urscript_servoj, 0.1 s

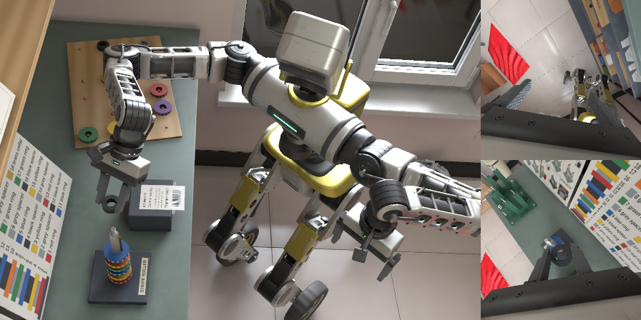R joints 96 35 -72 95 -104 89 42, 547 -120 270, 49 14 -86, 28 -96 0, 38. L joints 12 105 23 125 124 -108 43, 260 338 285, 0 0 -100, 0 -100 0, 110. Torso joints 353. Base. Camera 917 488 1323, -50 -37 -78, -69 72 9
servoj([1.6828, 0.6107, -1.2501, 1.6578, -1.8156, 1.5534, 0.7333]) # right
rq_move(166) # right
servoj([0.2175, 1.8319, 0.3973, 2.1884, 2.1642, -1.8899, 0.7421]) # left
rq_move(0) # left
set_torso([0.353])
set_base([0.000, 0.000, 0.0000])

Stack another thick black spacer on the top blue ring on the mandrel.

servoj([1.6756, 0.5273, -1.2586, 1.5524, -1.8241, 1.5120, 0.6534]) # right
rq_move(189) # right
servoj([0.2177, 1.8322, 0.3977, 2.1890, 2.1654, -1.8898, 0.7428]) # left
set_base([0.000, 0.000, -0.0003])
